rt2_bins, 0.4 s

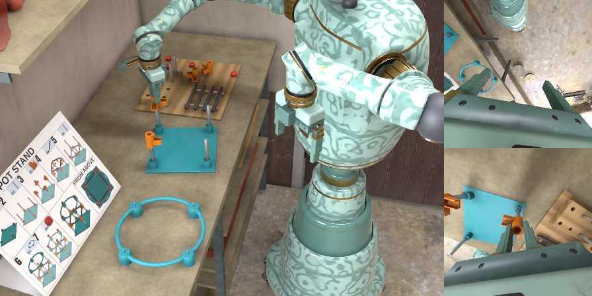R 493 -359 157, 0 0 -100, 11 -99 0, 22. L 313 253 379, 0 0 -100, -23 97 0, 110. Base. Camera 807 1109 1228, -26 -71 -66, -93 37 -4

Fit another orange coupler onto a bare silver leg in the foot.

0 128 127 115 128 128 126 255 128 128 128 128 128 128 0 128 128 128
